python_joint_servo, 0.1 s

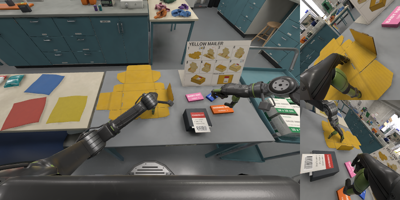R joints 59 86 -74 104 116 -42 -47, 424 -356 958, 6 9 -99, 64 76 10, 27, tips 16 18 107, 16 76 108, 6 43 74, -10 40 66, -22 39 60. L joints 31 6 -54 87 0 -75 49, 501 -28 815, 3 -1 -100, -99 12 -3, 96, tips 16 12 123, 21 -106 124, 5 -107 125, -13 -107 121, -28 -104 102. Torso joints 472. Base. Head 0 54. Camera 95 -2 1431, 59 0 -81, 0 -100 0
right.servo_j([1.037, 1.493, -1.290, 1.820, 2.017, -0.742, -0.827])
right.gripper.move(0.027)
right.move_thumb(0.016, 0.018, 0.107)
right.move_index(0.016, 0.076, 0.108)
right.move_middle(0.006, 0.043, 0.074)
right.move_ring(-0.010, 0.040, 0.066)
right.move_little(-0.022, 0.039, 0.060)
left.servo_j([0.547, 0.098, -0.936, 1.526, 0.003, -1.303, 0.849])
left.gripper.move(0.096)
left.move_thumb(0.016, 0.012, 0.123)
left.move_index(0.021, -0.106, 0.124)
left.move_middle(0.005, -0.107, 0.125)
left.move_ring(-0.013, -0.107, 0.121)
left.move_little(-0.028, -0.104, 0.102)
torso.move(0.472)
base.move(0.000, 0.000, 0.000)
head.move(-0.001, 0.944)

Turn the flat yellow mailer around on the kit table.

right.servo_j([1.037, 1.492, -1.290, 1.818, 2.018, -0.742, -0.827])
right.move_middle(0.007, 0.044, 0.074)
right.move_ring(-0.010, 0.041, 0.066)
right.move_little(-0.021, 0.038, 0.060)
left.servo_j([0.525, 0.013, -0.934, 1.467, -0.130, -1.383, 0.992])
left.gripper.move(0.088)
left.move_thumb(0.021, 0.008, 0.124)
left.move_middle(0.004, -0.103, 0.126)
left.move_little(-0.028, -0.104, 0.103)
